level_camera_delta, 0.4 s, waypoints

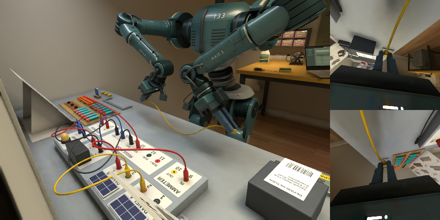R -118 288 837, -50 72 49, -70 -1 -71, 12. L 181 287 513, 50 73 -46, 67 0 74, 12. Base. Camera 397, -3 39 92, 100 7 0

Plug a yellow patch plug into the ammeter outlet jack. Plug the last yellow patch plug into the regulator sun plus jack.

R511462444477519480488 L477461487516459526488
